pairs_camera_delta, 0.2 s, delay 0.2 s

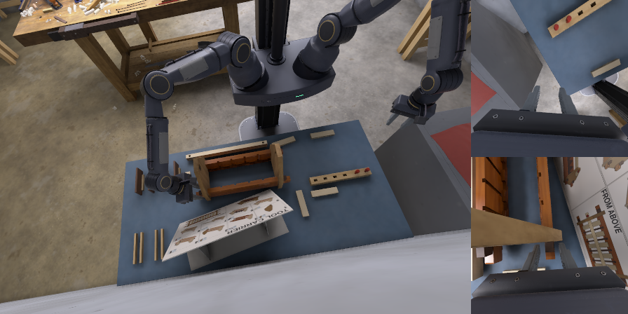R -153 151 922, 49 31 81, 15 89 -43, 38. L 612 -127 823, 10 41 91, -89 -37 27, 38. Base. Camera 947, -10 -41 -90

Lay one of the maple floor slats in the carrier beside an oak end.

R: position x=-40 y=-26 z=-74 rotation rx=+0.1 ry=+0.2 rz=+0.5 | L: position x=+0 y=+0 z=+0 rotation rx=+0.0 ry=-0.1 rz=+0.0 | base forward=+0 left=+0 turn_left=+0.0
